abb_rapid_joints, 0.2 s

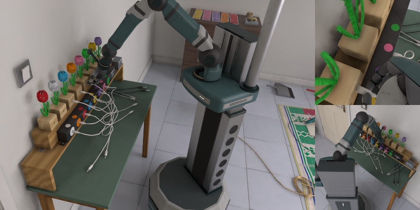R joints 40 43 103 12 111, 533 -361 241, 73 12 -67, -51 -55 -66, 0, tips 16 37 105, 19 55 107, 6 45 63. Torso joints 730. Base. Camera 877 855 1040, -44 -68 -59, -86 50 7
MoveAbsJ [39.9,43.3,103.2,12.5,110.6], vmax, fine, tool0;
g_MoveTo 0.0;
Set_thumb [16.4,36.6,104.6];
Set_index [18.8,55.0,107.4];
Set_middle [6.3,44.8,62.7];
Set_torso [730.2];
Set_base [0.0,0.0,0.0];

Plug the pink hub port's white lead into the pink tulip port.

MoveAbsJ [39.6,42.7,103.8,12.1,110.4], vmax, fine, tool0;
g_MoveTo 0.3;
Set_thumb [21.6,61.2,87.2];
Set_index [24.9,30.2,87.0];
Set_middle [6.2,44.9,62.6];
Set_base [0.3,0.0,0.0];
